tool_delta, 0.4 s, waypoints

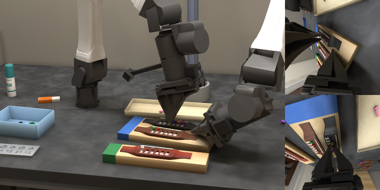R 62 434 1065, 25 96 -10, 37 0 93, 13. L 120 451 1022, -77 55 31, 51 83 -20, 0. Camera 477, 0 34 94, 100 1 0

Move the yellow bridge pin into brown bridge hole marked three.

R501500502500501500501 L500500500500500500500
